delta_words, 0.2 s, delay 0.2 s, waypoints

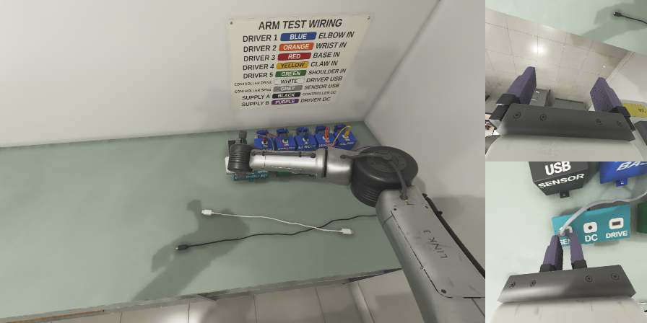R -12 576 421, -5 88 47, 99 0 11, 16. L -386 254 10, 0 100 0, 98 0 17, 94. Base. Head -10 52. Camera 1472, 0 79 62, 100 0 0

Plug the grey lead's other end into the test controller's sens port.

R down 14 tipaway 0 close 16 L right 0 B501500500 E504500
